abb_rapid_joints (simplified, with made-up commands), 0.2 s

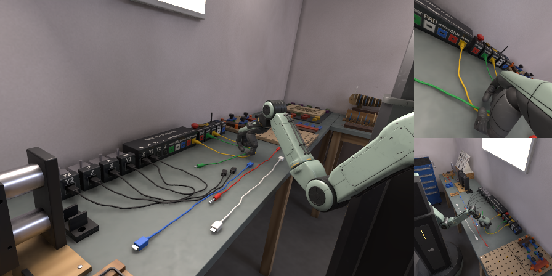R joints 117 26 104 -4 -93 -1, -201 -556 15, -5 2 -100, -48 -88 0, 6, tips 22 38 129, 24 75 130, 8 52 85, -13 48 78. Torso joints 468. Base. Camera 753 -140 425, -79 -52 -33, -57 81 9
MoveAbsJ [117.1,26.2,104.0,-3.6,-93.0,-0.6], v10, fine, tool0;
g_MoveTo 6.3;
Set_thumb [22.3,38.1,128.5];
Set_index [23.6,75.0,130.3];
Set_middle [8.1,51.9,84.9];
Set_ring [-13.2,48.0,78.2];
Set_torso [467.9];
Set_base [0.0,0.0,0.0];

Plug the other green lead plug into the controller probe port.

MoveAbsJ [116.1,27.6,106.5,-2.9,-97.5,-0.3], v150, fine, tool0;
g_MoveTo 8.5;
Set_thumb [22.5,36.2,128.9];
Set_index [22.9,75.6,130.1];
Set_middle [8.1,51.7,87.4];
Set_ring [-13.3,48.1,80.3];
